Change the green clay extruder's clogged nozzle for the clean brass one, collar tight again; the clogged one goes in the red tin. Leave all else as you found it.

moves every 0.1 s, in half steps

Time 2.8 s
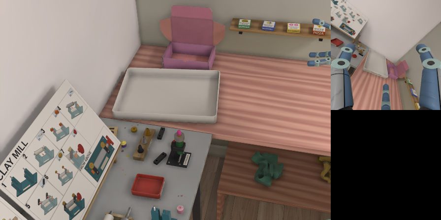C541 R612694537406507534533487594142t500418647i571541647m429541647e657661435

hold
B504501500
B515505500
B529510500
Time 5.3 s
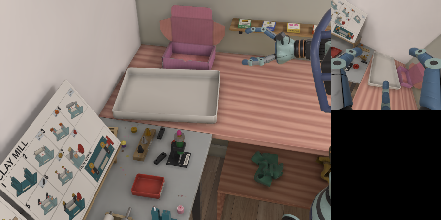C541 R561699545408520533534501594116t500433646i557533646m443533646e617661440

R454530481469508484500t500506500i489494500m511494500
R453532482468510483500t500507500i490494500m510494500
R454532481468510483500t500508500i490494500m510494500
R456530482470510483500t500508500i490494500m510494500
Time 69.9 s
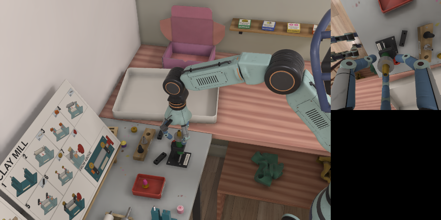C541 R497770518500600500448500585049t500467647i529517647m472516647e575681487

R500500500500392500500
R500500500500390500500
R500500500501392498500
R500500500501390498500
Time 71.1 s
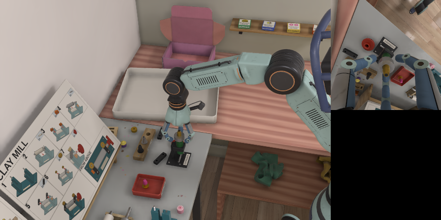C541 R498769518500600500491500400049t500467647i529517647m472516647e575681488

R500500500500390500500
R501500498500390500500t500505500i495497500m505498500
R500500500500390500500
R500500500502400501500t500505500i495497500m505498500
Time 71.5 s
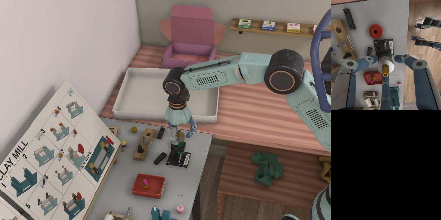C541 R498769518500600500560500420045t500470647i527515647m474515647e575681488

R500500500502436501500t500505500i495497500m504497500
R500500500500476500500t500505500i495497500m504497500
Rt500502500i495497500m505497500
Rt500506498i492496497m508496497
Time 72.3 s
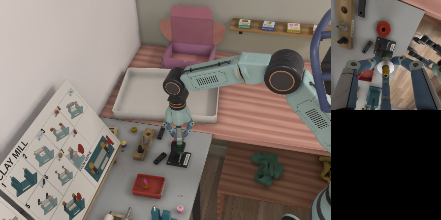C541 R497770518500600500586500449031t500477646i520512646m479512646e575681488

Rt500522489m529483482
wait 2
R500500500500546500500
R500500500500590500500
R500500500500606500500t500524488i471482480m531482480
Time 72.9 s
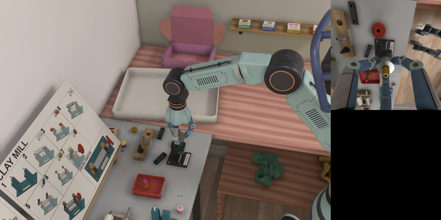C541 R498770518500600500564500423031t500476646i520512646m479512646e575681488

R500500500500608500500t500527486i467480476m534480476
R500500500500608500500t500530483i464479472m537479472
R500500500500606500500t500531482i463478470m538478470
R499500502500606500500
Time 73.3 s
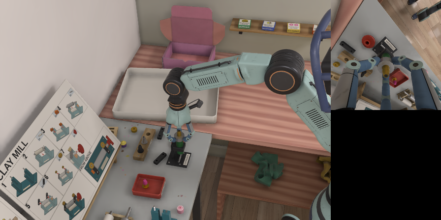C541 R498770518500600500498500400031t500477646i520512646m479512646e575681487

R499500502499608502500
R499500502499606502500
R499500502500606500500
R499500502500606500500
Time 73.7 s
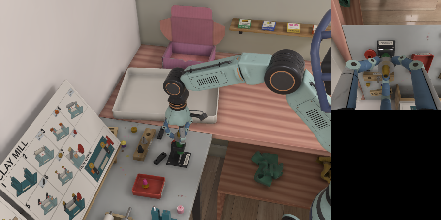C541 R498770517500600500426500433031t500477645i520512646m479512646e575681487

R499500502500608500500
R499500502499608502500
R499500502499608502500
R499500502500606500500
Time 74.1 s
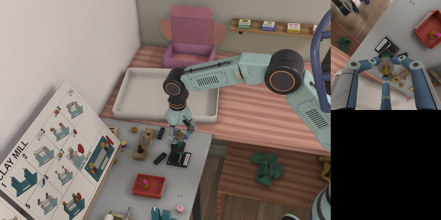C541 R497770517500600500402500518030t500477645i520512646m479512646e575681487

R499500502500608500500
R499500502499608502500
R500500503499604502500
R502500501500588500500
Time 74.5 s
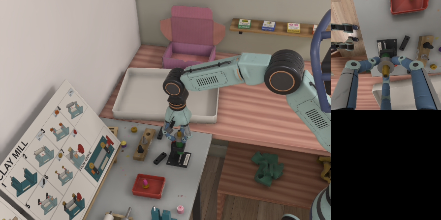C541 R497770517500600500445500584030t500477645i520512646m479512646e575681488

R500500500500568500500
R500500500500560500500
R502500501500558500500t500528484i465479473m536479473
R502500501500560500500t500523489i471483481m530482481
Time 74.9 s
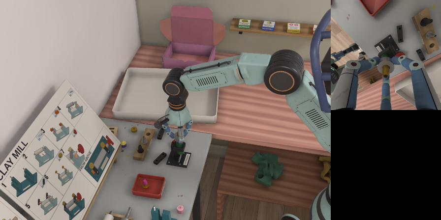C541 R497770517500600500492500600031t500477645i520512646m479512646e575681488

R502500501500558500500i470482480m530482480
R502500501500558500500t500526486i467481476m533480476
R500500500500558500500t500529483i464479472m536478472
R500500500500560500500t500531482i462478470m538478470
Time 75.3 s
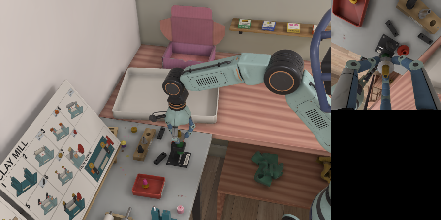C541 R497770518500600500530500595031t500477646i520511646m479512646e575681488

R500500500500560500500t500529484i465479473m536479473
R500500500500558500500t500523489i471483481m530483481
R500500500500558500500t500522490i472483482m528483482
R500500500500558500500
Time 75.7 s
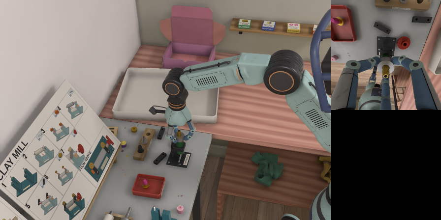C541 R497770518500600500573500568031t500477646i520512646m479512646e575681488

R501500498500558500500
R501500498500560500500
R500500500500560500500
R500500500500558500500t500526486i468482478m532481478
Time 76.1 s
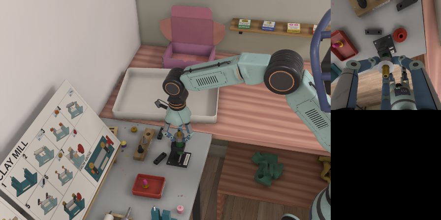C541 R497770518500600500595500530031t500476646i520511646m479512646e575681488

R500500500500558500500t500523489i472484482m528483482
R500500500500558500500
R500500500500554500500t500526487i468483478m531480478
R500500500500534500500t500529484i464483474m533477474
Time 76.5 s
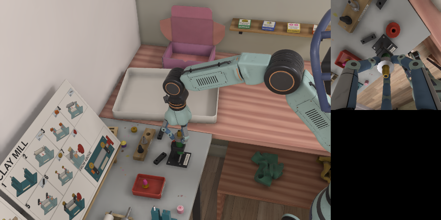C541 R497770518500600500599500487031t500476646i522509646m481515646e575681488

Rt500531482i460483470m535473470
R500500500
R500500500500502500500i459484470m534472470
hold
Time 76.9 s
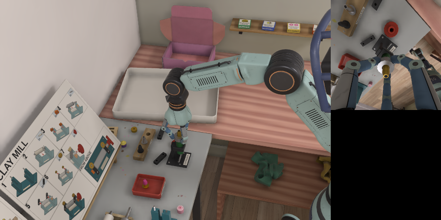C541 R497770518500600500598500482031t500477646i522508646m481515646e575681488

hold
Rt500524488i467487480m529480480
Rt500509497i488495495m510491495
Rt500499500i501500500m499500500
Rt500497500i502501500m497501500
Rt500495500i503502500m496502500
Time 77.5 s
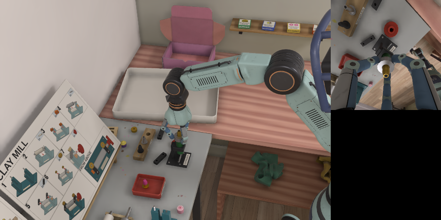C541 R497770518500600500598500482036t500474646i524509646m479516646e575681488

Rt500492500i506506500m493502500
Rt500494500i505507500m493501500
Ri503505500m495500500
R500498500m498499500
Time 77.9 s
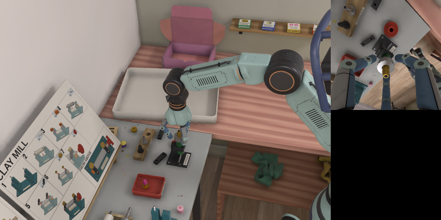C541 R497770518500600500598500481049t500467646i529516646m472517646e575681488

R500486500
R500470500
R501448498
R504432498502500501500
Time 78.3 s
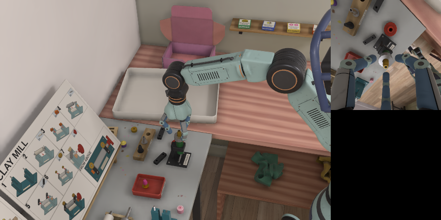C541 R497764517500600500598500481049t500467646i529516646m472517646e576679487

R512428494504500511500
R523432490507500520500
R531442489511500526500
R534458488512500527500
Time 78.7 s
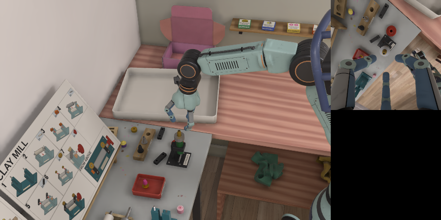C541 R502748515484598507597517482049t500467646i529516646m472517646e590670482

R532466487511500526500
R530470487509500524500
R522478491507500520500
R514484495505500514500
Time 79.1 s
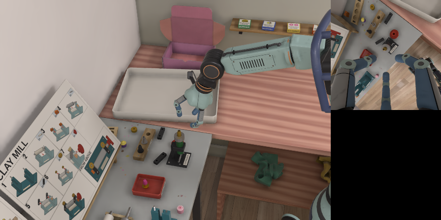C541 R507742513468594513593534484049t500467646i529516646m472517646e606662476

R507492498
hold
hold
R496504502501494496500
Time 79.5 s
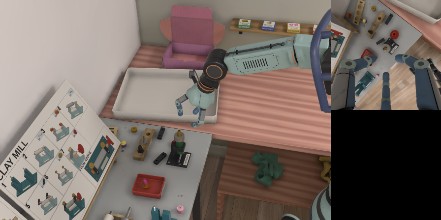C541 R508741513467593514592535484049t500467646i529516646m472517646e608661475

R493508502502488494500
R489512504503482490500
R488516506504478485500
R485520506502472484500
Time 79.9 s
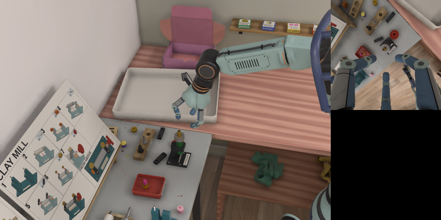C541 R506745514474596511596527499049t500467646i529516646m472517646e603663477

R484520505502470484500
R484520508502468484500
R484522508502468484500
R485522506501470486500
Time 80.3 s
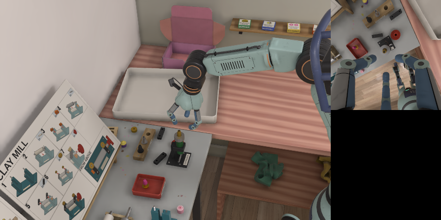C541 R502749515484598507596515523049t500467646i529516646m472517646e593668481

R484520505499468484500
R484520505499468484500
R482522507498468486500
R485522506498468486500
